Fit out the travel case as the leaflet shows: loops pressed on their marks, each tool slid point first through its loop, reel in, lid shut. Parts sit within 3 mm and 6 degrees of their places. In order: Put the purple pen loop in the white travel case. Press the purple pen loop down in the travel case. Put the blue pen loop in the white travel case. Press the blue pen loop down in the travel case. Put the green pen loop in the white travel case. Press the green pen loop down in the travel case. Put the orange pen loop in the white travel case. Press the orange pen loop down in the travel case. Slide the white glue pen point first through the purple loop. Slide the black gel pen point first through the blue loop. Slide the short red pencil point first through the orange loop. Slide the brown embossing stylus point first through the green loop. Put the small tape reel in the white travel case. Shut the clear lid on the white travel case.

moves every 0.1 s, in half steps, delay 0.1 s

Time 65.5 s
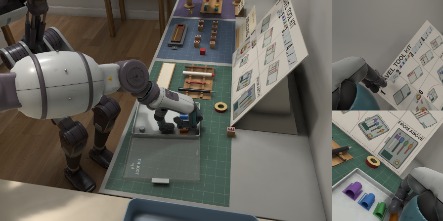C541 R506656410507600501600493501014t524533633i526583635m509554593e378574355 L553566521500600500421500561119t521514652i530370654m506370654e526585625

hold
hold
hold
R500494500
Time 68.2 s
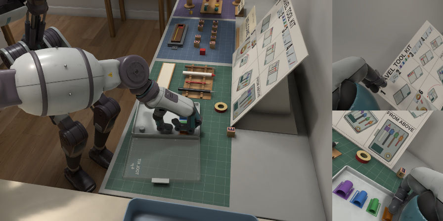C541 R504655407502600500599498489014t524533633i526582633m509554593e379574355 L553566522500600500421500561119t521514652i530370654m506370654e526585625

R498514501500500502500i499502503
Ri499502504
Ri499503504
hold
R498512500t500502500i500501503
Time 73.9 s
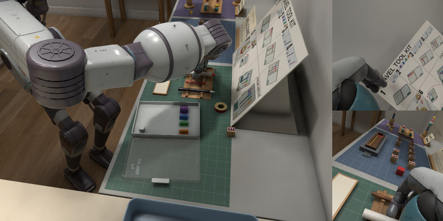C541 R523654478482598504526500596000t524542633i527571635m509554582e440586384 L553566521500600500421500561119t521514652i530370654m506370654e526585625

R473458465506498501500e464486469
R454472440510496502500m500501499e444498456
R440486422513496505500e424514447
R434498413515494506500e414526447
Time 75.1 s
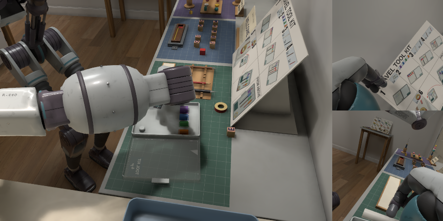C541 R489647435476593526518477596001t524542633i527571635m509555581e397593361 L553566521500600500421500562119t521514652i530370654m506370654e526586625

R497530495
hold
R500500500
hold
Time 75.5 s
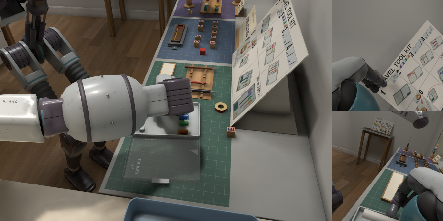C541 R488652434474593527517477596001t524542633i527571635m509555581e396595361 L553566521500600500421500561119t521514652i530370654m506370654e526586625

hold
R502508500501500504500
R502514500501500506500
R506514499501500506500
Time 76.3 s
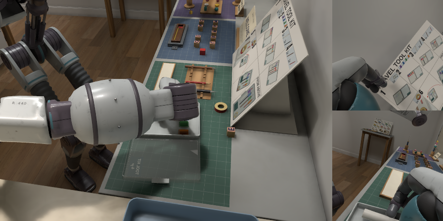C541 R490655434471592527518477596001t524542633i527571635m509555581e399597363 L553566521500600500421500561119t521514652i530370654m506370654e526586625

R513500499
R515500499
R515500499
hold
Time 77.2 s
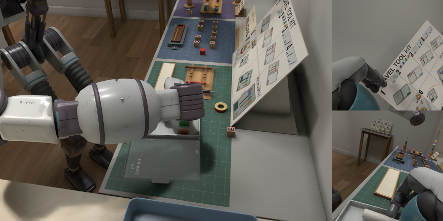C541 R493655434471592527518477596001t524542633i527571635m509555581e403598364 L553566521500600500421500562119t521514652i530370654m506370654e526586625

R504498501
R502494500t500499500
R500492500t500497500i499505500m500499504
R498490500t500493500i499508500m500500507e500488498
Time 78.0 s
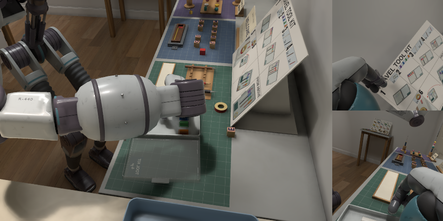C541 R494652434471592527518477596017t524531633i526583635m509555590e403595364 L553566521500600500421500562119t521514652i530370654m506370654e526585625

R498490500t500497500
R498494500t500499500
hold
hold
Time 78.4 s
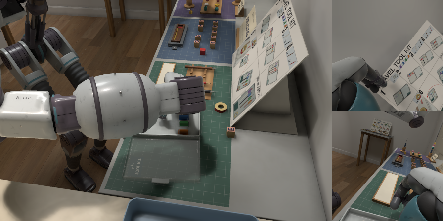C541 R493650433471592527518477596027t524525633i525591635m509555593e402595363 L553566521500600500421500561119t521514652i530370654m506370654e526585625

hold
R489500512499502494500
R477498521499504485500
R469498526501504480500e448500484
R467498525501506480500
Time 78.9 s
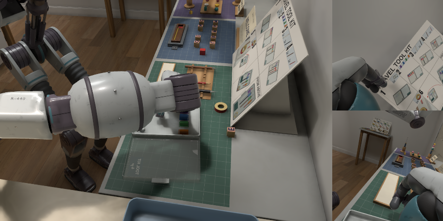C541 R491650436476593527518477596028t524525633i525591635m509555593e398595362 L554566521500600500421500562119t521514652i530370654m506370654e526585625

R467500527501506480500
R469500528501506480500
R469498528501506480500
R469500526501506480500e447500490
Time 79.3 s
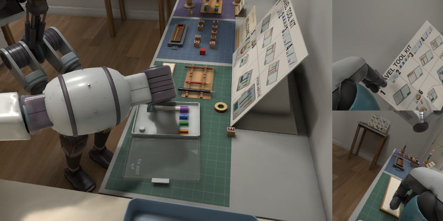C541 R485650442492596527518475595028t524525633i525591635m509555593e386596359 L553566521500600500421500562119t521514652i530370654m506370654e525585625

R475508521500504484500
R483516512500502490500
R492520506501500494500
R500520502
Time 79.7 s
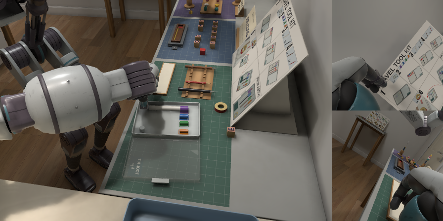C541 R480651446504596527518473595028t524525633i525591635m509555593e378596358 L553566521500600500421500561119t521514652i530370654m506370654e526585625

R508514500
R513508499
R517504498
R519502498
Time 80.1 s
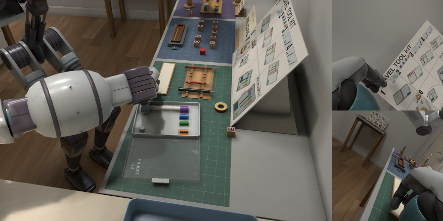C541 R482655446505596527518472594028t524525633i525591635m509555593e378599358 L553566521500600500421500561119t521514652i530370654m506370654e526586625

R519500496
R519500496
R519500496t499500500
R517500498
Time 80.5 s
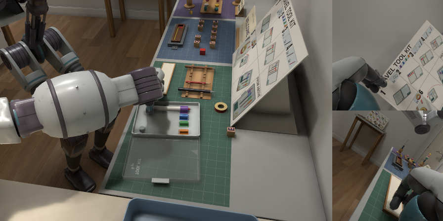C541 R486655446505596527518472594028t525525633i525591635m509555593e382599359 L553566521500600500421500561119t521514652i530370654m506370654e526586625

R511500498
hold
hold
hold
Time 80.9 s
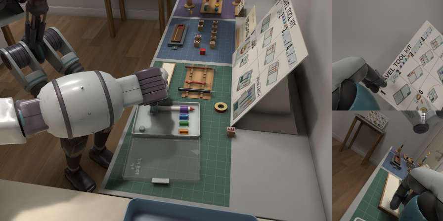C541 R488655445505596527518472595028t524525633i525591635m509555593e384600359 L553566521500600500421500562119t521514652i530370654m506370654e526586625

R498492500t500503500i500496500e499488498
R498480501t500507500i501493500
R505464503498502501500t500510500i501490500
R519456506495502505500t500510500i501490500
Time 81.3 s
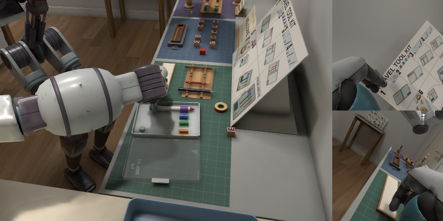C541 R488652445505596527518473594020t524529633i525586635m509555593e383598359 L553566521500600500421500562119t521514652i530370654m506370654e526585625

R550464514489502510500t500507500i500495500
R577482524486502517500t500505500i500496500e606462520
R594494530481504520500t500494500e626454531
R596496530479506520500t500496499i501495499m500499497e628456542
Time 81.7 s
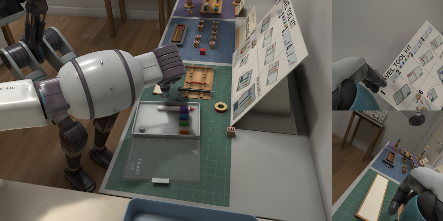C541 R500645449496598519522482596007t524538633i526578635m509555593e397592361 L553566521500600500421500561119t521514652i530370654m506370654e526585625

R590498529482504516500t500499500i500499500m500499500e616464547
R579502524482504514500t500503500m500500501
R552518516488504509500t500504500
R525532508493502504500t501500500i500499500
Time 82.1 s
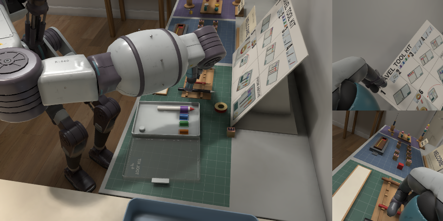C541 R517646454483598506526498596008t524536633i526576635m509554592e423584371 L553566521500600500421500561119t521514652i530370654m506370654e526585625

R506526499t500502499i500497499m500500499
R500508500t500501500i500501500m499500500
Ri500501500
Rt500502501m500500501
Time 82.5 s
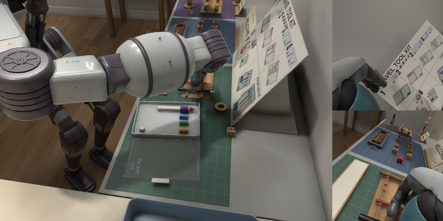C541 R519650454482598505527500596006t524538633i527576635m508554592e427585374 L553566521500600500421500562119t521514652i530370654m506370654e526585625

R500502500
R500512502
R499522504t500501500
R499526504
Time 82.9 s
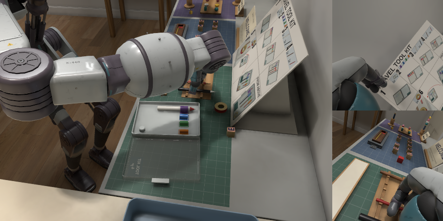C541 R519652455483598505527500596005t524540634i527576635m509554593e427586374 L553566521500600500421500561119t521514652i530370654m506370654e526585625

R500522502e503504503
R500512502
hold
hold
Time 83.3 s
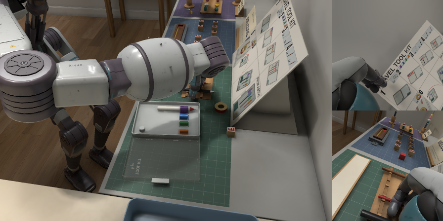C541 R519655455483598505527500596005t524540634i527576635m509554593e427587374 L553566521500600500421500561119t521514652i530370654m506370654e526585625

hold
hold
Rt500504500i501496500
Rt500505500
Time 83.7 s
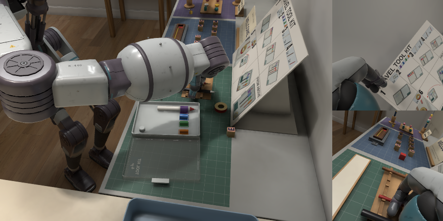C541 R519655455483598505527500596004t524540634i527576635m509554593e427587374 L553566521500600500421500561119t521514652i530370654m506370654e526585625

Ri500495500
Rt500499499i500495500
Rt500498499i500495500
Rt500500499i501500500
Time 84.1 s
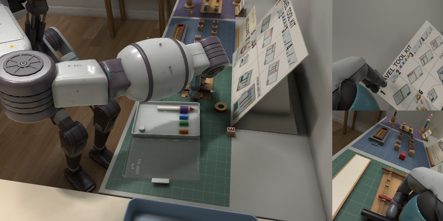C541 R519655455483598505527500596000t524543633i527570635m509554593e427587374 L553566521500600500421500561119t521514652i530370654m506370654e526585625

Rt500503499i500500499m500500499
Rt500505499i500499499m500499496
Ri500498499
Ri500497499m500500496
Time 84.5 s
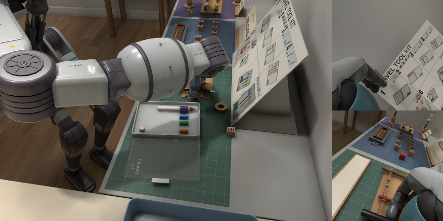C541 R519655455483598505527500596000t524544633i527570635m509554591e427587374 L553566521500600500421500561119t521514652i530370654m506370654e526585625

Rm500500496
R500502500m500500496
Rt500503499m500500496
Rm500500496
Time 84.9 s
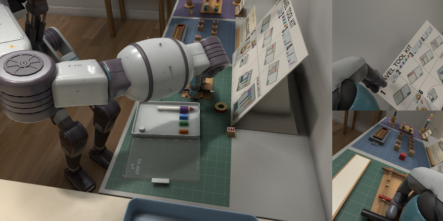C541 R519655455483598505527500596000t524544633i527569635m509554586e427587374 L553566521500600500421500561119t521514652i530370654m506370654e526585625

R500494500
R500474500m500501497
R494458492502498500500
R471458475508496502500
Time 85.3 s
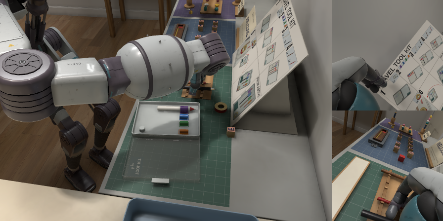C541 R519652455483598505527500596000t524544633i527569635m509555581e427587374 L553566521500600500421500561119t521514652i530370654m506370654e526585625

R447470455511496505500e444498467
R431484435515496506500e425508460
R423494427519494506500e413518459
R419502426521494509500e412526465
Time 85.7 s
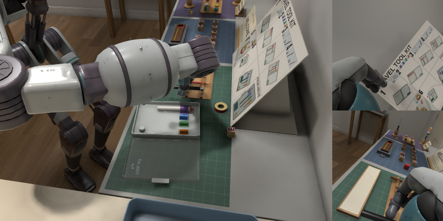C541 R507646445480597513523492597000t524544633i527569635m509555581e416586368 L553566521500600500421500562119t521514652i530370654m506370654e526585625

R418502428519494508500e417522470
R422506431517494508500e421520476
R434512440515496508500e436520483
R460532462509496506500e464520494
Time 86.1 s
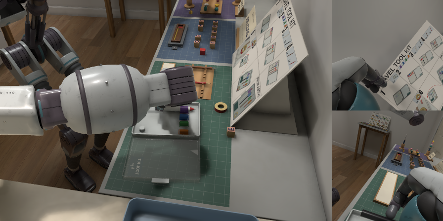C541 R489646430476594524520480596000t524544633i527569635m509555581e397591361 L553566521500600500421500562119t521514652i530370654m506370654e526586625

R483542486505498503500e489520502
R497528497e501516504
R500508500500500502500e504502501
Re504500501
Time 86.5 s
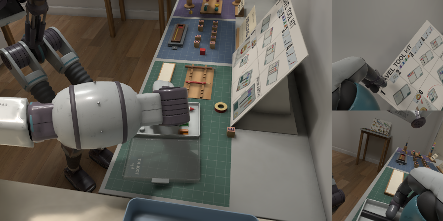C541 R486652427474592528520477595000t524544633i527569635m509555581e392595360 L553566521500600500421500561119t521514652i530370654m506370654e526585625

hold
hold
R502508499499500504500
R507514497501500506500
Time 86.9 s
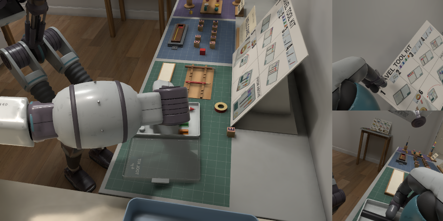C541 R486652427473592527520477595000t524544633i527569635m509555581e392595360 L553566521500600500421500562119t521514652i530370654m506370654e526585625

R511514498501500506500
R512510501501500504500
R515504499
R515500499
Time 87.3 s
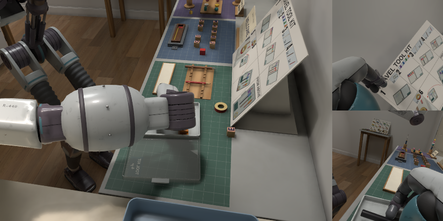C541 R488655426469591528521477595000t524544633i527569635m509555581e396596362 L553566521500600500421500561119t521514652i530370654m506370654e526585625

R515500497
R515500499
R515500499
R513500499
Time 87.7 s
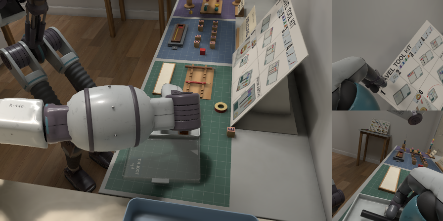C541 R491655426469591528521477595000t524544633i527569635m509555581e399597363 L553566521500600500421500561119t521514652i530370654m506370654e526585625

R509500498
hold
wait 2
Rt500502499i500498499
R502500500t500499500i500499500
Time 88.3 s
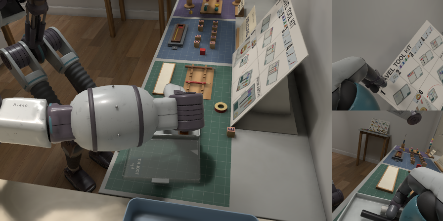C541 R493655426469591528521478595000t524544633i527570635m509555581e400597363 L553566521500600500421500562119t521514652i530370654m506370654e526585625

Ri500501500e506492499
R504498501t500499500
R502494500t500499500i500502500
R500492500t500497500i499505500m500499504
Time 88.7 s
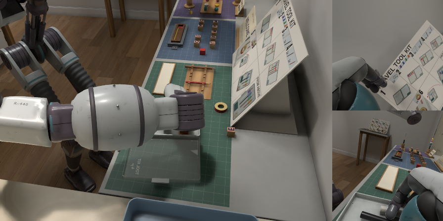C541 R493655426469591528521478595000t524543633i527570636m509555581e401596363 L553566521500600500421500561119t521514652i530370654m506370654e526585625

R500488500t500494500i499508500m500500507
R500486500t501491500i499510499m500500508
R498486500t501489501i499510500m500500507
R498486500t500489501i499511500m500500505
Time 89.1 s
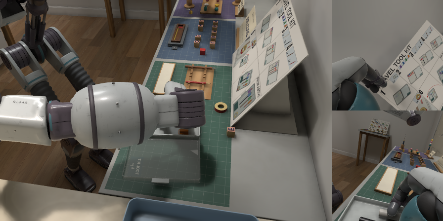C541 R493653426470591528521478595009t524537633i526578635m509554587e401595363 L553566521500600500421500561119t521514652i530370654m506370654e526585625

R498488500t500490502i499510500
R498490500t500494500
Rt500498499
Rm500500501
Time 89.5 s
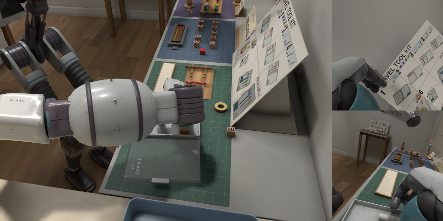C541 R493650426470591528521478595027t524525635i525591635m509554592e400594362 L553566521500600500421500562119t521514652i530370654m506370654e526585625

hold
hold
R489500510499502494500
R479500520497506487500
R472500524496508483500e446494483
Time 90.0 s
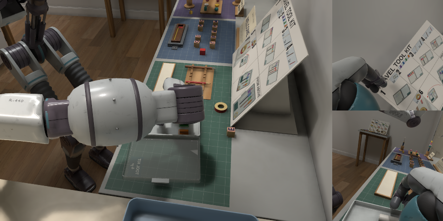C541 R492650427471592528521477595028t524525633i525592635m509554593e399594362 L553566521500600500421500561119t521514652i530370654m506370654e526585625

R472500524494508480500e442490483
R471500526497508479500
R471500528497508479500
R471500526496508481500
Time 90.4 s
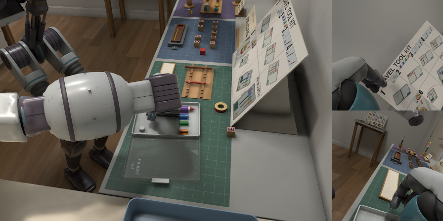C541 R487650432486596525523478595028t524525633i525592635m509554593e387593359 L553566521500600500421500562119t521514652i530370654m506370654e526585625

R471502526496508481500
R472506524496508483500e446496492
R477510519497506485500
R487514511500504490500
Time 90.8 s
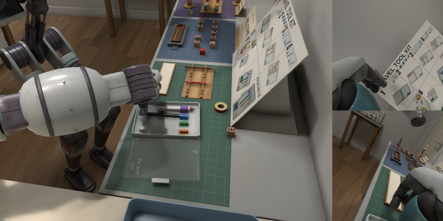C541 R481651438501598522526479594028t524525633i525592635m509554593e375593357 L553566521500600500421500562119t521514652i530370654m506370654e526585625

R497520503
R506516499
R513510499
R517502496
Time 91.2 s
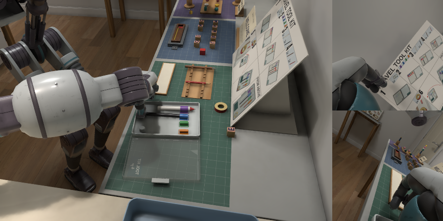C541 R480654439506597522527477594028t524525633i525592635m509554593e372595357 L553566521500600500421500561119t521514652i530370654m506370654e526585625

R519500496
R519500496
R520500494
R518500494
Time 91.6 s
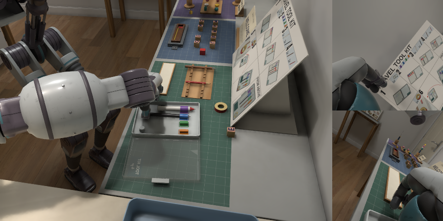C541 R484655438505597522527477594028t524525633i525592635m509554593e376596357 L553566521500600500421500561119t521514652i530370654m506370654e526585625

R517500496e516494502
R511500496
hold
hold
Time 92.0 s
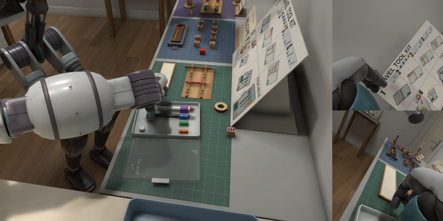C541 R488655437506597522526477594028t524525633i525592635m509554593e379595358 L553566521500600500421500561119t521514652i530370654m506370654e526585625

hold
R498490501t500502500i500498500
R498476501t500505500i500495500
R507462506498500501500t500509500i501492500
